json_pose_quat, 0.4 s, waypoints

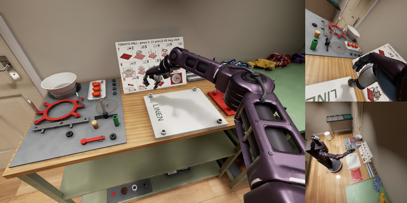R 668 -148 153, 8 9 -99, 70 70 12, 28, tips 13 19 105, 20 60 105, 6 60 105, -8 34 55, -18 33 50. Base. Head -14 41. Camera 133 -23 530, 73 -18 -66, -24 -97 0
{"arm": {"position": [0.668, -0.148, 0.153], "rotation": [0.021, 0.381, 0.923, 0.058], "gripper": 0.028, "thumb": [0.013, 0.019, 0.105], "index": [0.020, 0.060, 0.105], "middle": [0.006, 0.060, 0.105], "ring": [-0.008, 0.034, 0.055], "little": [-0.018, 0.033, 0.050]}, "base": [0.000, 0.000, 0.000], "head": [-0.244, 0.715]}

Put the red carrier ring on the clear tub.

{"arm": {"rotation": [0.021, 0.381, 0.922, 0.058], "index": [0.020, 0.060, 0.106], "little": [-0.018, 0.033, 0.049]}, "base": [0.006, -0.012, 0.045]}
